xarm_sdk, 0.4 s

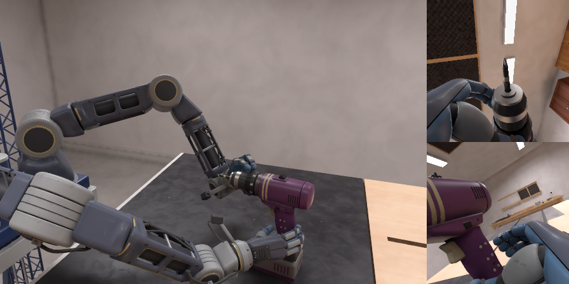R 883 135 123, 22 97 -11, 94 -19 28, 54, tips 13 7 104, 18 73 105, 3 74 105, -10 74 102. L 787 179 215, 65 -76 -1, 1 3 -100, 53, tips 13 -9 105, 20 -75 106, 5 -74 105, -9 -34 55. Camera 957 -581 600, -31 89 -35, 94 33 1
right.set_servo_cartesian([882.8, 135.3, 123.3, 112.2, -72.6, 145.7])
right.set_gripper_position(573)
right.move_thumb(12.7, 6.6, 104.2)
right.move_index(17.6, 73.1, 105.3)
right.move_middle(3.5, 73.9, 105.2)
right.move_ring(-10.4, 74.2, 102.2)
left.set_servo_cartesian([787.1, 178.8, 215.1, -90.8, 1.4, -139.2])
left.set_gripper_position(559)
left.move_thumb(12.7, -8.6, 104.8)
left.move_index(19.6, -74.5, 105.6)
left.move_middle(5.2, -73.9, 104.9)
left.move_ring(-8.7, -33.8, 54.7)

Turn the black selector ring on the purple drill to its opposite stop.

right.set_servo_cartesian([886.4, 150.4, 120.7, 112.3, -72.6, 145.5])
right.set_gripper_position(422)
right.move_thumb(12.7, 14.2, 104.3)
right.move_index(17.6, 65.1, 105.3)
right.move_middle(3.5, 65.9, 105.3)
right.move_ring(-10.4, 66.2, 102.2)
left.set_servo_cartesian([795.9, 168.8, 215.1, -90.8, 1.4, -139.1])
left.set_gripper_position(667)
left.move_thumb(12.7, -1.3, 104.8)
left.move_index(19.6, -77.5, 105.6)
left.move_middle(5.2, -77.7, 105.3)
left.move_ring(-8.7, -33.8, 54.8)
